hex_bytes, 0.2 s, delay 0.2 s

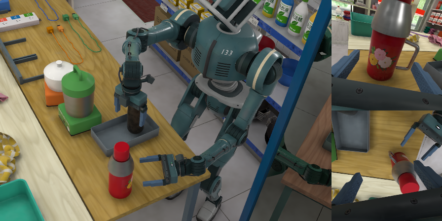R -27 1082 1143, 0 100 0, 81 0 -59, 104. L 42 1283 1051, -98 9 -15, -15 0 99, 104. Base. Camera 1384, 7 67 74, 100 -10 0

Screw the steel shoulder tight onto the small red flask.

done
